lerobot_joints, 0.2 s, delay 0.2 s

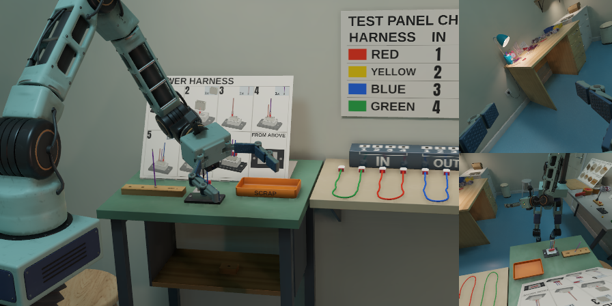R joints -9 43 -17 113 -57 74 -16, 356 -281 182, -42 -86 -29, -85 48 -21, 138. Torso joints 345. Base. Camera -934 -956 699, 84 46 -30, 47 -88 -5
{"j1.pos": -8.8, "j2.pos": 43.0, "j3.pos": -16.9, "j4.pos": 113.4, "j5.pos": -57.4, "j6.pos": 74.5, "j7.pos": -15.9, "grip.pos": 100, "t1.pos": 345.3, "forward.pos": 0.0, "left.pos": 0.0, "turn_left.pos": 0.0}

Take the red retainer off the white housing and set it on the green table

{"j1.pos": -8.8, "j2.pos": 42.9, "j3.pos": -16.9, "j4.pos": 113.4, "j5.pos": -57.3, "j6.pos": 74.5, "j7.pos": -15.9, "grip.pos": 100, "t1.pos": 345.3, "forward.pos": 40.3, "left.pos": 0.0, "turn_left.pos": 0.0}
